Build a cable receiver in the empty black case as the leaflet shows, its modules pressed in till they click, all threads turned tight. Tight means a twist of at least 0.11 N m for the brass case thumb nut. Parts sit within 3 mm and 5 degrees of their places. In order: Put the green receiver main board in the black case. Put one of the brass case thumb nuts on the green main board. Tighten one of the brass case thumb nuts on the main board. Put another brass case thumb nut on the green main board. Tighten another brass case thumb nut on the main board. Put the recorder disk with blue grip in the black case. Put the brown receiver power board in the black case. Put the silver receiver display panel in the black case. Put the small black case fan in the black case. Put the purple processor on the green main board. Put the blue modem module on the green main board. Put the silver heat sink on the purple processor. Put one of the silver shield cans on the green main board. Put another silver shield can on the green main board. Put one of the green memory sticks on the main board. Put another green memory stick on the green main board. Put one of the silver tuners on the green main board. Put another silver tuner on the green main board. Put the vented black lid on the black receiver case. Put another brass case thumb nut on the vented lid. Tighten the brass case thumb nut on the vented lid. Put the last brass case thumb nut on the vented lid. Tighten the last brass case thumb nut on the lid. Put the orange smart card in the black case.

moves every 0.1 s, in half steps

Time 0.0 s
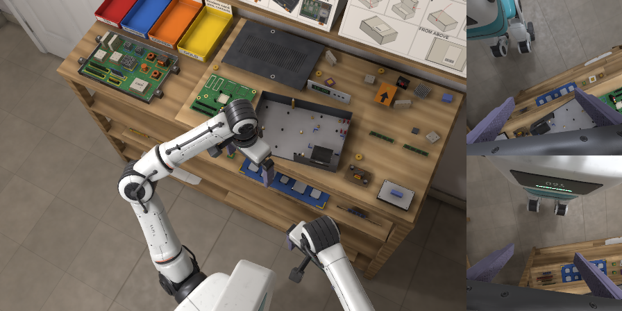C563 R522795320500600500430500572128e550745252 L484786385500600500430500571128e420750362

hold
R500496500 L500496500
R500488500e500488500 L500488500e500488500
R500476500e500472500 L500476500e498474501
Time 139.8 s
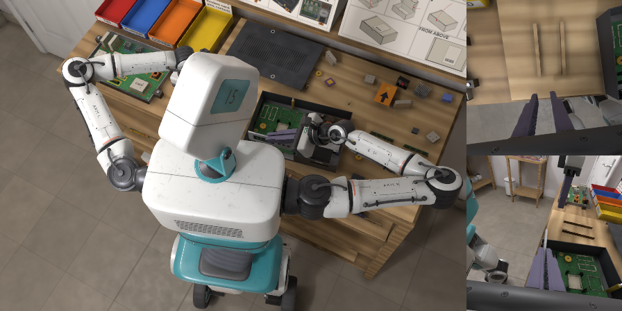C563 R496831431423558528534500594004e601776362 L439837466500600499591500458026e370752444

hold
hold
hold
R502506503
R502514503
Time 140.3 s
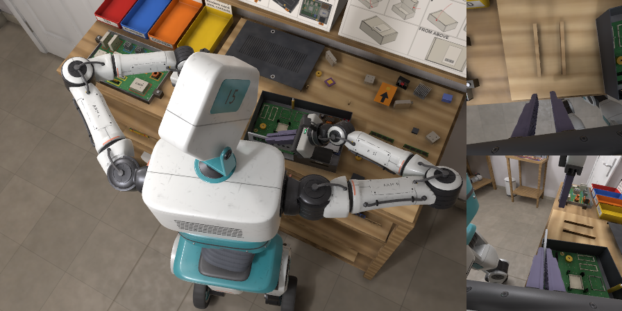C563 R496832431423558528534500594004e601776362 L439837466500600499591500458026e370752444

R503514500
R502510499
R499506498
R498502497
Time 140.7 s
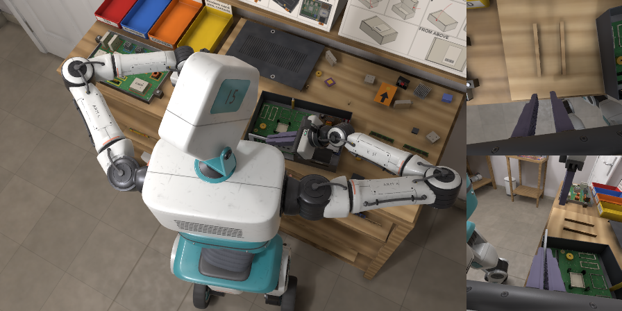C563 R497834431423558528534500594004e601776362 L439837466500600499591500458026e370752444

R498504497498498497500
R497506500497500492500
R496504501498500494500e498492518
R494502502
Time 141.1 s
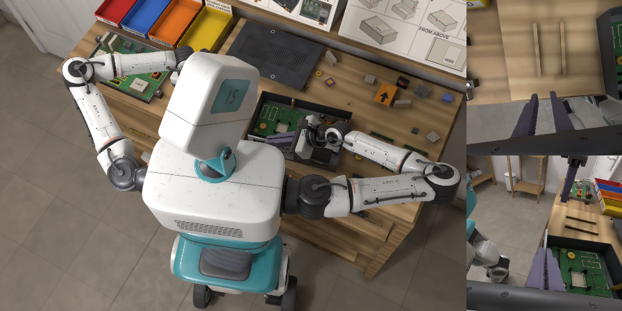C563 R496835431425561527534500594004e601776365 L439837466500600499591500458026e370752444

hold
R500502500
R500506500501500502500
R503510500501500504500
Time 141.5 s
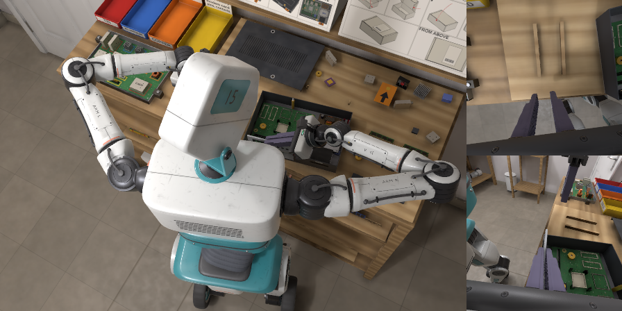C563 R496836431425560527534500594004e601776365 L439837466500600499591500458026e370752444

R503506500501500504500
hold
R500500500
hold
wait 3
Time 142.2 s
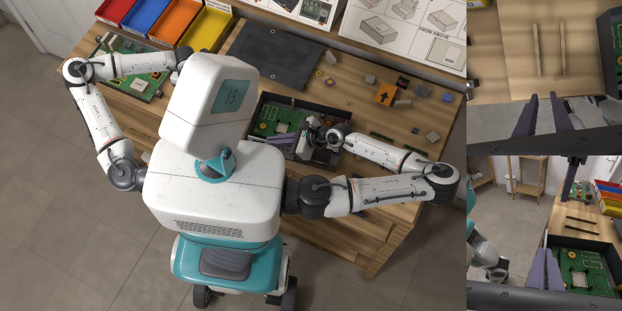C563 R496837431424559527534500594004e601776365 L439837466500600499591500458026e370752444

R497500500
hold
R499498498
hold
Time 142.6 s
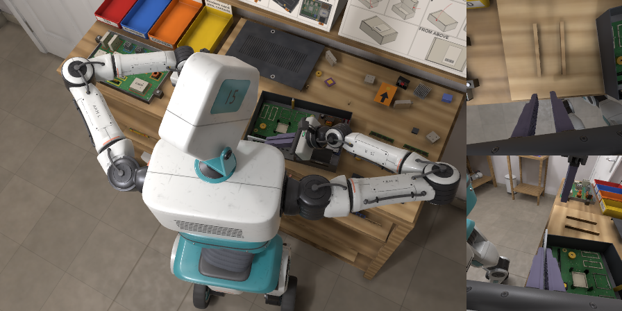C563 R496837431424559527534500594004e601776365 L439837466500600499591500458026e370752444

hold
R500510500501500502500
R502522499501500504500
R502534499
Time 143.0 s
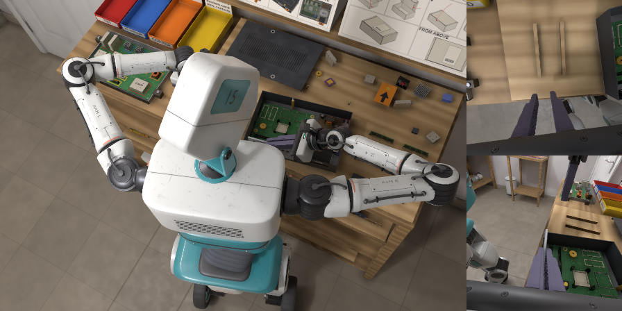C563 R496840431423557528534500594004e601777364 L439837466500600499591500458026e370752444

R500540500
R500534500
R500524500500500500500
R500512500
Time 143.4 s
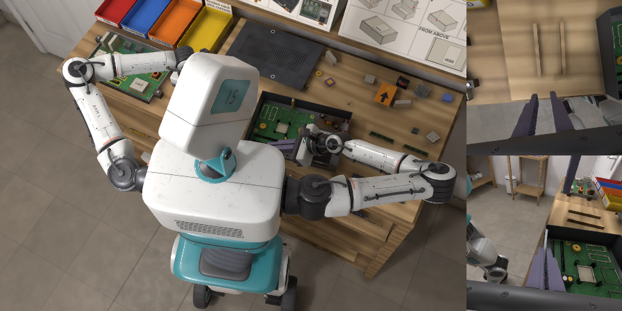C563 R496847431423557528534500594004e601779367 L439837466500600499591500458026e370752444

hold
R500502500
hold
R500502500500500500510
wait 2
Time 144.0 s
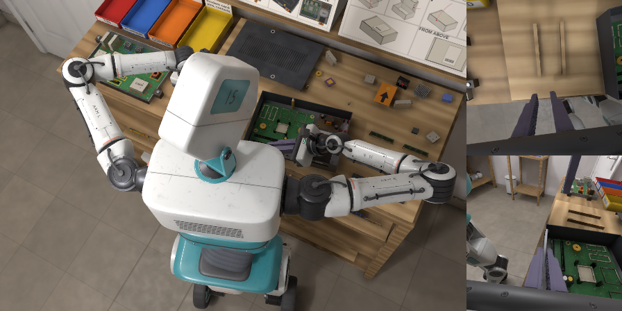C563 R496847431423557528534500594014e601780367 L439837466500600499591500458026e370752444

hold
R500498500
R500490500
R500480500
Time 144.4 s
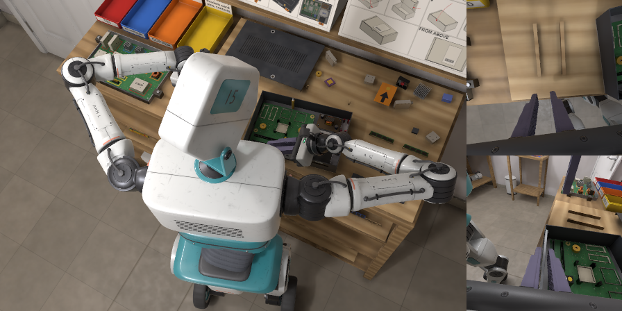C563 R496846431423557528534500594014e601779366 L439837466500600499591500458026e370752444

R500474500
R504474502
R514476510500506500500
R527480517500514500536
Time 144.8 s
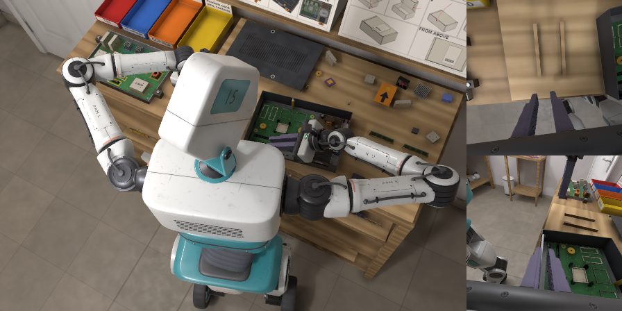C563 R498840432424557530537500593014e601778363 L439837466500600499591500458026e370752444

R548482530500524500500
R566482541499532498500
R573488544499536498500
R575494543500536500500
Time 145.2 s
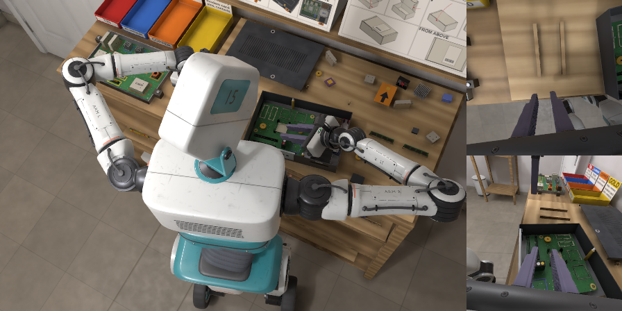C563 R513837441434558547559500581039e601776353 L439837466500600499591500458026e370752444

R576496544500534500500
R576498544499536498500
R575500543499536498500
R576502541500536500500
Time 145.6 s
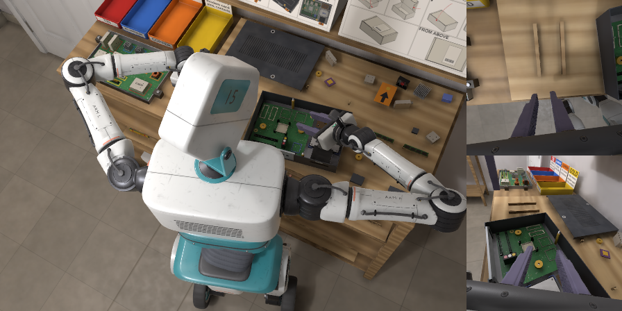C563 R529836450449559563578500562050e601775347 L439837466500600499591500458026e370752444

R578502540500536500500
R578500540499536498500
R576500541499536498500
R578502540499536498500
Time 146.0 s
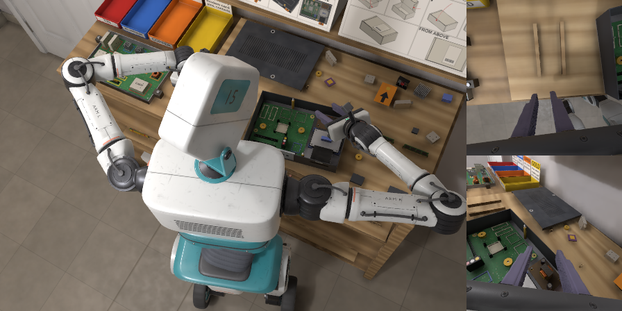C563 R546837459468559574592500539050e601775345 L439837466500600499591500458026e370752444

R578504540500536500500
R580506539500536500500
R578508537499536498500
R578506537499536498500
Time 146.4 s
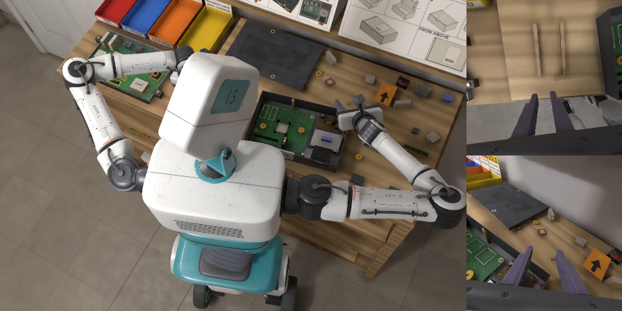C563 R564838468490560579599500513050e601775349 L439837466500600499591500458026e370752444

R578506537500536500500
R577506536498536501500
R577508536498536501500e502498540
R577508536500536500500e503496545
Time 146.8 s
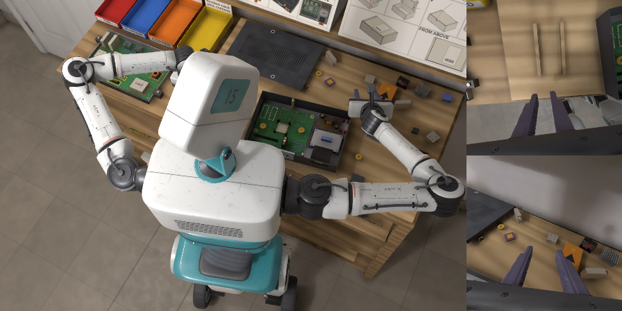C563 R581840476511561579599501485050e602775356 L439837466500600499591500458026e370752444

R576506534499536498500
R576506534499536498500
R575508533500536500500
R577508531500536500500
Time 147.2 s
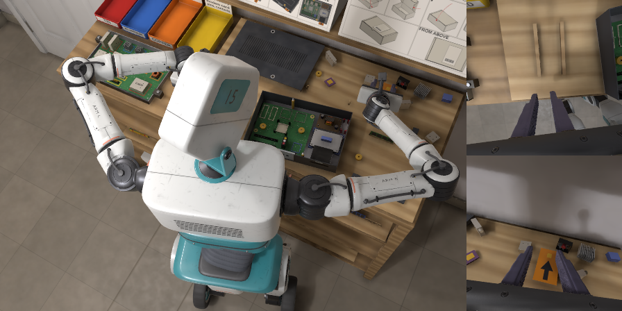C563 R599842484533561572591500459050e601776367 L439837466500600500591500458026e370752444

R575508530498534501500
R570506529498532501500e490496554
R552506522499526498500e488498548
R536500516500518497500
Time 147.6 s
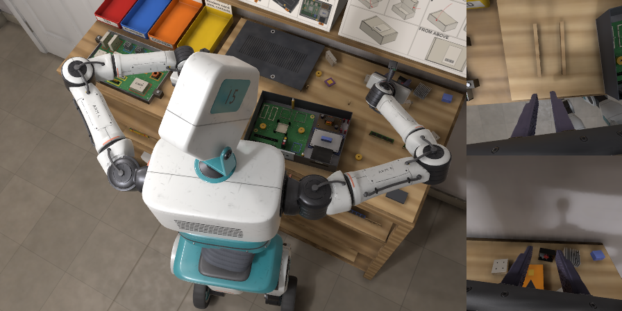C563 R612843490547562563580500440050e599776378 L439837466500600500591500458026e370752444

R516502506500508500500
R506502501
R500500500500500500500
hold
R498500501
